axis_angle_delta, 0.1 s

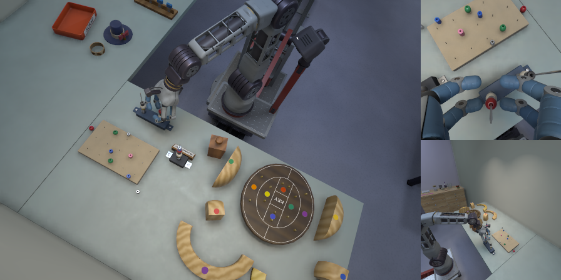R 722 -215 899, 37 -23 -90, -53 -85 0, 24, tips 18 -20 131, 18 20 130, -18 20 130, -18 -20 130. Base. Camera 1119 85 1781, -41 -8 -91, -45 89 12

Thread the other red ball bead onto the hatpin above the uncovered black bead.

position: 0.0 0.0 0.4; rotation: 0.54 -0.46 -0.70 0.4; gripper: 2.4; thumb: 0.0 0.0 0.0; index: 0.0 0.0 0.0; middle: 0.0 0.0 0.0; ring: 0.0 0.0 0.0
